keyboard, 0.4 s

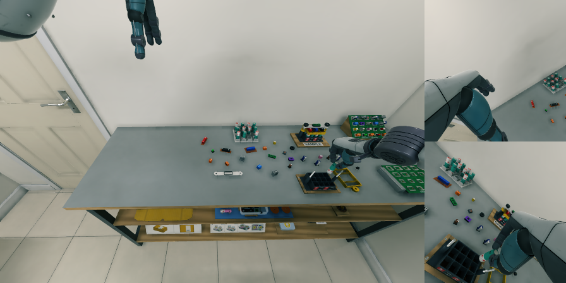R 530 516 400, 20 98 0, -2 0 100, 3, tips 21 42 152, 24 75 154, 9 56 78. L -168 95 466, 0 100 0, 2 0 -100, 119, tips 21 14 152, 30 -130 154, 6 -130 154. Base. Camera 647, 0 70 72, 100 0 0

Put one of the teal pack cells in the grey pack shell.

R> a2 f7 s1 i2 e1 j1 x3
